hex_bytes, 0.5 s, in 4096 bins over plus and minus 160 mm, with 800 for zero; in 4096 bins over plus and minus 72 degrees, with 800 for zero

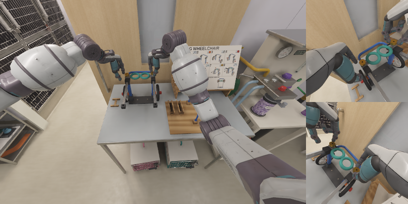R 1 399 637, -9 100 0, -46 -5 88, 9, tips 22 38 153, 23 80 154, 9 55 79. L -202 406 618, 20 98 0, -13 3 -99, 28, tips 21 -24 153, 22 -92 155, 8 -54 92. Head -3 47. Camera 1536, 0 73 68, 100 0 0

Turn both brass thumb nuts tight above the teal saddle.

7FA7FC842800800800FFF7FD7E7806802814803800800800814838803800800800C37800800800800800800800800800800800
